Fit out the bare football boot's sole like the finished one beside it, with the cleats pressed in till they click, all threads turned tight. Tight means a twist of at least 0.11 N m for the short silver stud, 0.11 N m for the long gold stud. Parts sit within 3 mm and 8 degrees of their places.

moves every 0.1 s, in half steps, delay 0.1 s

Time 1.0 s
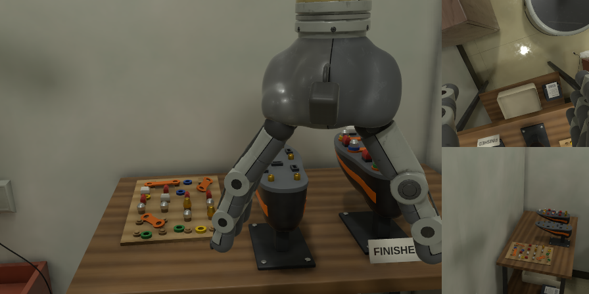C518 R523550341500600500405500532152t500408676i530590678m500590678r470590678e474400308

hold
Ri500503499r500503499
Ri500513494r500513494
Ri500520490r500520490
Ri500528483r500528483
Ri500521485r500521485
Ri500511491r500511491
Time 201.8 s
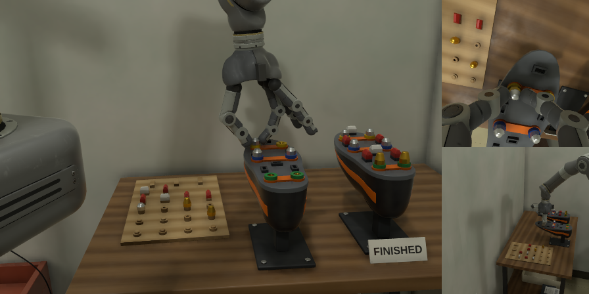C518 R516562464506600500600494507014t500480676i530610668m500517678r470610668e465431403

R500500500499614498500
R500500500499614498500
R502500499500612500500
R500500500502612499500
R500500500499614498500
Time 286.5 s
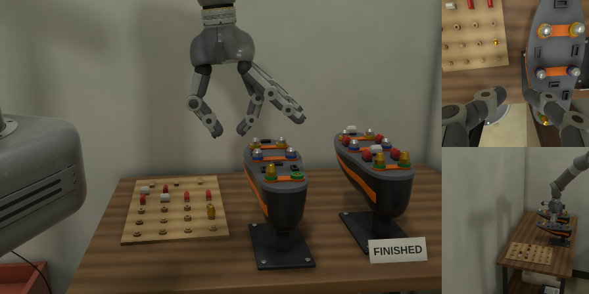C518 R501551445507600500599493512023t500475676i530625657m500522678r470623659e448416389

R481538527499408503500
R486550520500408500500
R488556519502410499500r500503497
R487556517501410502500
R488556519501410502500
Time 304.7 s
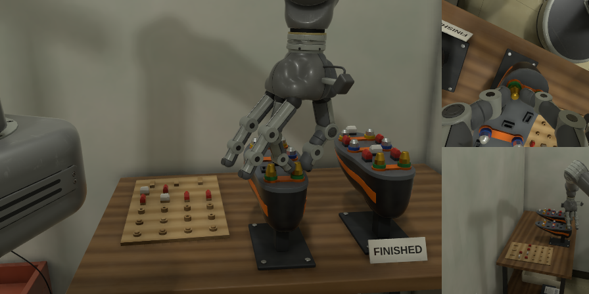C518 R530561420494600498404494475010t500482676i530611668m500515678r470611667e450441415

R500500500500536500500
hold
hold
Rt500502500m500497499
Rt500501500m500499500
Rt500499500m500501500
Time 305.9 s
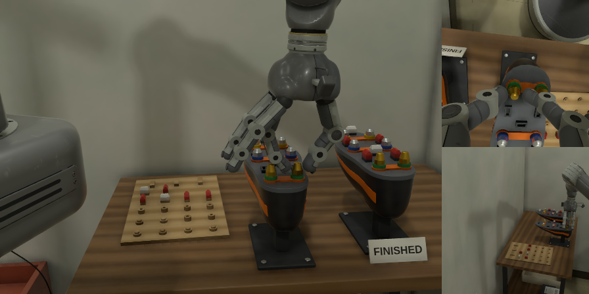C518 R530561420494600499401494490020t500477676i530612666m500520678r470613666e449443417

R500496500500468500500
R500496500500440500500r500504497
R500496500500412500500i500503497r500504498
R500498500500394500500i500503497r500503498
R500500500500388500500i500503497r500503498
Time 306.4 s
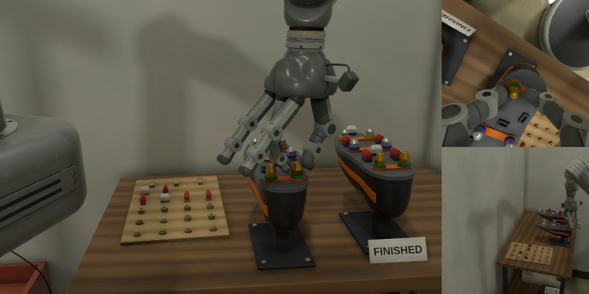C518 R530560420496600495435493425021t500477676i530622659m500521678r470623659e452436411

R500500500500386500500i500503498
R500500500500386500500
R500498500500388500500
R500498500500388500500
R500500500500386500500
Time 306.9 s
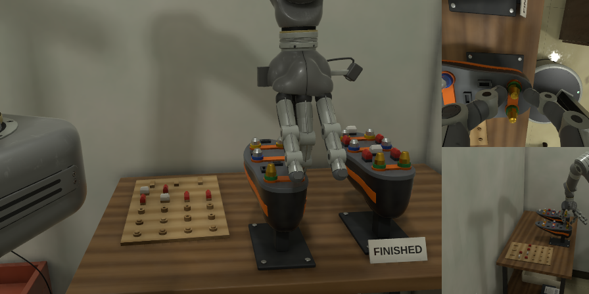C518 R530560420502600494538493408021t500477676i530625657m500521678r470624657e458427401

R500500500500388500500
R500498500500388500500
R499500498500386500500r500500499
R499500498500388500500
R500500500501390502500r500501499
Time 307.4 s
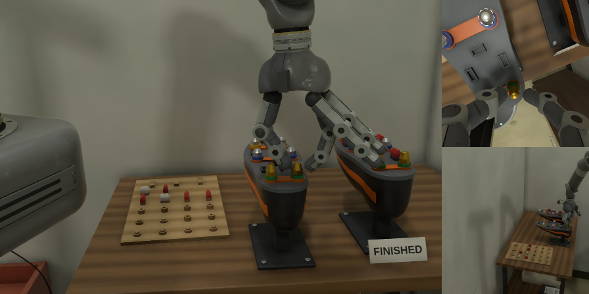C518 R530560420507600498598493480021t500477676i530625657m500521678r470622660e465420389

R500500500501392502500r500503497
R500500500500396500500r500503497
R500498500500396500500r500505496
R500500500500398500500r500503497
R502500499501398502500r500505496
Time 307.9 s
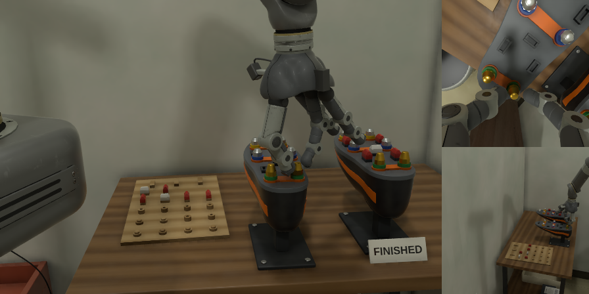C518 R530560421504600505561493579021t500477676i530624657m500521678r470621660e474417378

R500500500501398502500r500504496
R500498500500398500500r500504497
R500500500500396500500r500501499
R500500500500394500500
R502500499500392500500
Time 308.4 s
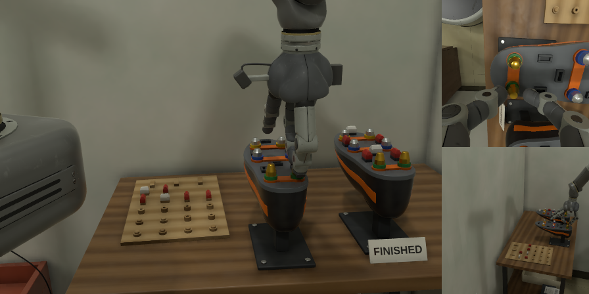C518 R530560421499600506475494597021t500477676i530624657m500521678r470624658e483418369

R499500498498392501500r500502498
R500500500498394501500
R501500502501394502500
R500502500501392502500
R500502500500390500500
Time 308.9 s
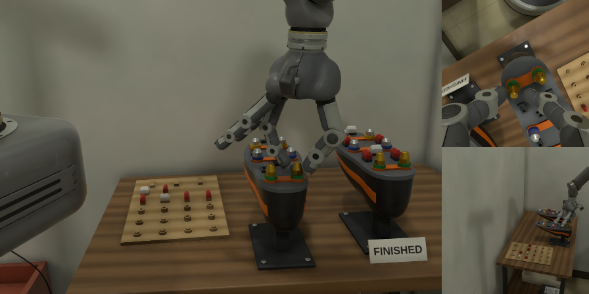C518 R530560421494600502404493527021t500477676i530624657m500521678r470623659e492422363

R498504501500392500500t500506500m500495500r500502498
R500504500500408500500
R502502499500430500500t500506500m500495500
R500502500500464500500t500506500m500495500
Rt500500499m500495500
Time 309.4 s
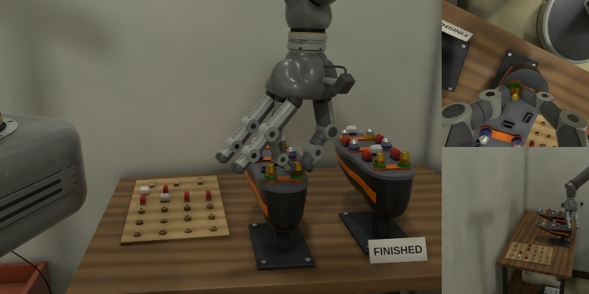C518 R530560420494600497411494454011t500482677i530624657m500516679r470622659e496424361

R497500499t500503499m500497499
Rt500504498i500497502m500495497r500499500
R500502500500508500500i500495504m500496498r500498502
R498500501500532500500i500495504r500497502
R498500501500560500500i500492506r500499501
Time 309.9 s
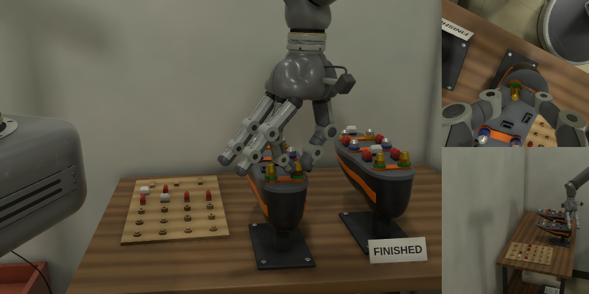C518 R530561420494600498407494464010t500482676i530620661m500515678r470617663e496424361

R498500501500588500500
R500500500500606500500i500493505
R499500498500610500500
R497500499500610500500
R497500499500608500500
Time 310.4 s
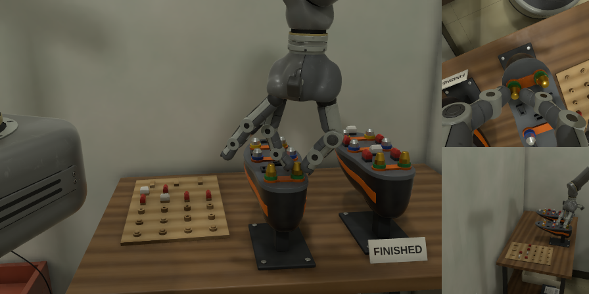C518 R530561421495600504418494556010t500482676i530612667m500515678r470617664e490421365

R498500501500608500500
R498500501500608500500
R498500501500608500500
R498500501500606500500
R498500501500604500500
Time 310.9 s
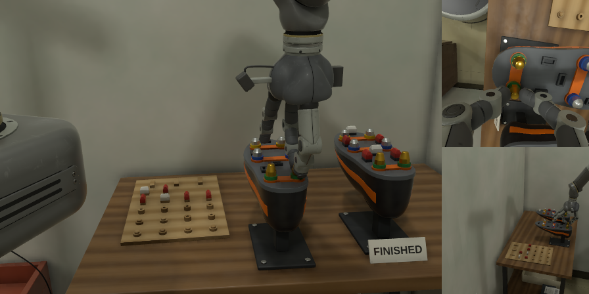C518 R530561420501600506517494598010t500482676i530612667m500515678r470617664e481418371

R498500501500602500500
R499500503500602500500
R499500503500604500500
R499500503499606498500
R499500503499608498500
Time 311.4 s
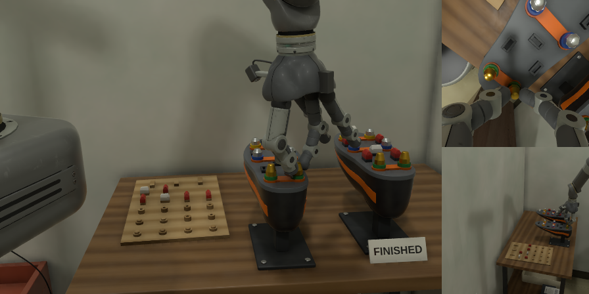C518 R530561420505600503588494548010t500482676i530612667m500515678r470617664e472418381

R499500503500608500500
R501502502500608500500
R501500502499610498500
R501500502499612498500
R501502502500614500500e465526552
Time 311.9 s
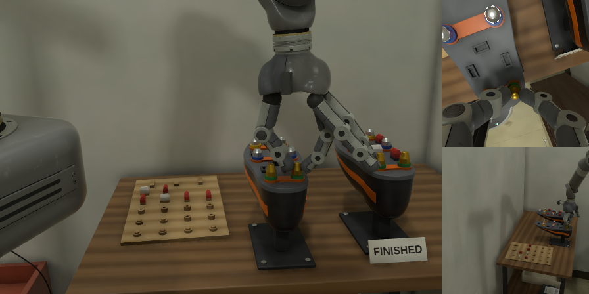C518 R530560420505600497584494447010t500482676i530612667m500515678r470617664e463422392

R500502500500614500500
R500500500499612498500
R502500499497612499500
R502502499500614500500
R500502500500612500500
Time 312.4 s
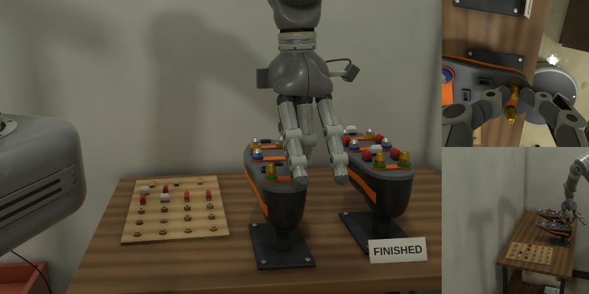C518 R530561420499600494491494401010t500482676i530612667m500515678r470617664e455430405

R500500500500612500500
R500502500500614500500
R499502498500614500500
R499500498500608500500
R500500500500590500500
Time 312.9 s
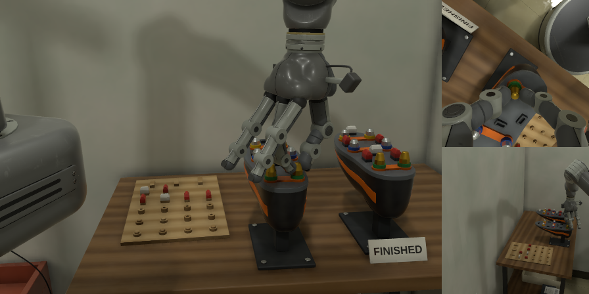C518 R530560421494600498408494461010t500482676i530612667m500515678r470617664e449441415

R499502498500564500500
R499500498500532500500
hold
hold
Rt500502499m500498499
Rt500501500m500499500
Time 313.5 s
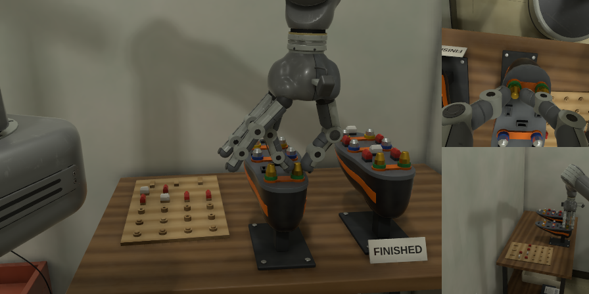C518 R530560421494600499401494490011t500481676i530612667m500515678r470617664e447444418

Rt500499500m500501500
Rt500498500m500503500
Rt500496500m500504500
Rt500496500m500505500
Rt500496500
Rt500498500i500505497r500503498
R501498502500492500500i500506496r500503497
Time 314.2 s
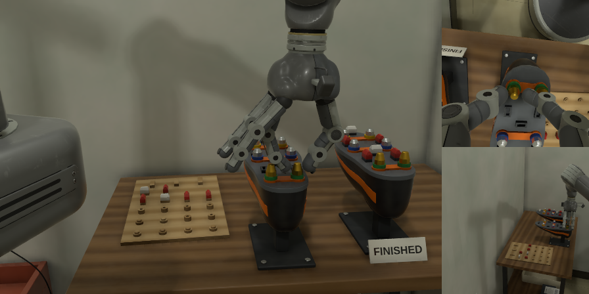C518 R530561420494600499401494490020t500476676i530613666m500520678r470618663e447444418

R500496500500468500500
R500496500500438500500i500503497r500504497
R500496500500412500500i500505496e521464469
R500498500500396500500i500506495r500508493
R500498500500390500500t500501500i500505496r500505496
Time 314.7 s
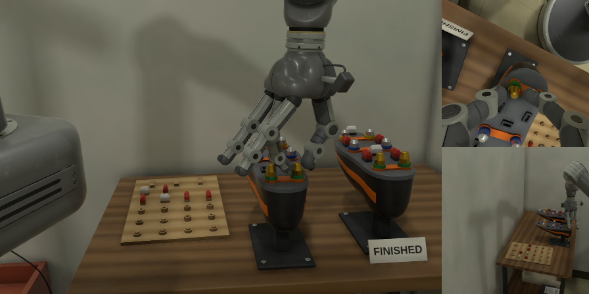C518 R530560420495600496427494432021t500476676i530621660m500521678r470620662e451437412

R500500500500388500500i500503497r500505496
R500500500500388500500r500504496
R500500500500396500500r500502498
R500498500500414500500i500501499r500503497
R500502500500436500500
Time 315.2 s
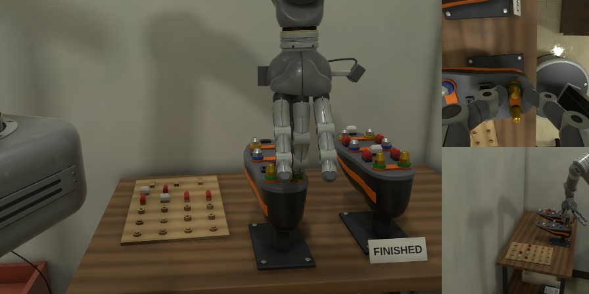C518 R530560420501600494511494401020t500477676i530624657m500521678r470622660e457428402

R499512498502468499500
R499516498503492501500
R500512500
Rt500506500m500495500r500503498
hold
